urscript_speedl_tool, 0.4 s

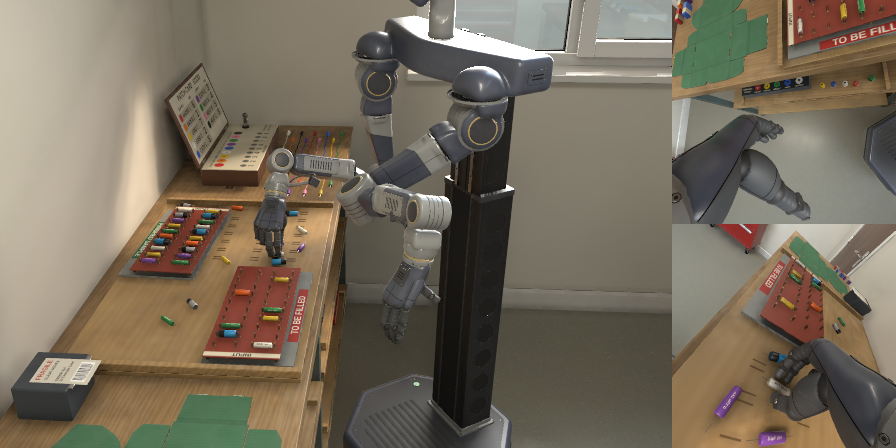R -166 934 1727, 1 100 0, -20 0 -98, 20, tips 15 30 125, 24 64 125, 6 64 125, -10 40 66, -21 39 60. L 149 831 1249, 37 91 20, 80 -42 43, 96, tips 15 12 123, 21 -106 124, 4 -106 125, -13 -107 122, -28 -104 102. Base. Camera 965, 0 44 90, 100 1 0

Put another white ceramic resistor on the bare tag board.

speedl(in_tool([0.001, -0.001, 0.010, 0.00, 0.00, 0.00]), a=5) # right
rq_move(206) # right
set_thumb([0.000, 0.005, 0.000]) # right
set_index([0.000, -0.005, 0.000]) # right
set_middle([0.000, -0.006, 0.000]) # right
set_ring([0.000, 0.000, 0.000]) # right
set_little([0.000, 0.000, 0.000]) # right
speedl(in_tool([0.000, 0.000, 0.000, 0.00, 0.00, 0.00]), a=5) # left
rq_move(0) # left
set_thumb([0.000, 0.000, 0.000]) # left
set_index([0.000, 0.000, 0.000]) # left
set_middle([0.000, 0.000, 0.000]) # left
set_ring([0.000, 0.000, 0.000]) # left
set_little([0.000, 0.000, 0.000]) # left
set_base([0.000, 0.000, 0.000])
